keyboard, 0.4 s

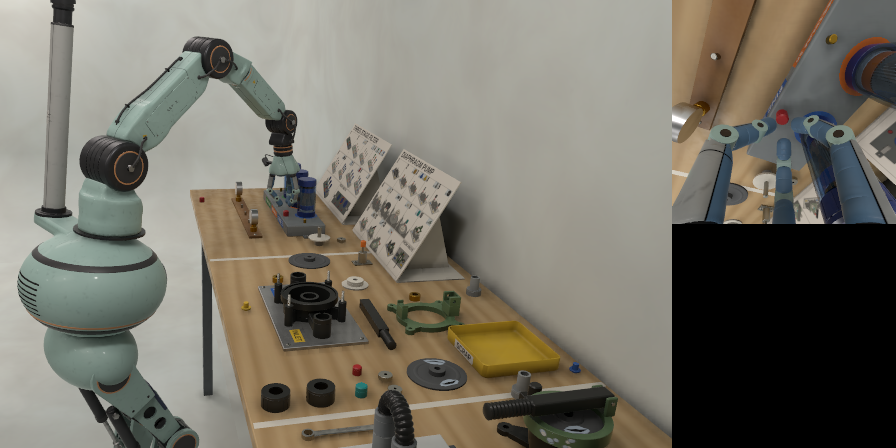R -128 557 1983, 9 100 2, 96 -9 27, 20, tips 0 -19 147, 16 9 147, -15 9 146. Base. Camera 641, 2 30 95, 100 -5 0

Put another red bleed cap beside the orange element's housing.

> d1 r20 s1 z7 thumb 0 -3 -1 index 2 2 -1 middle -3 2 0
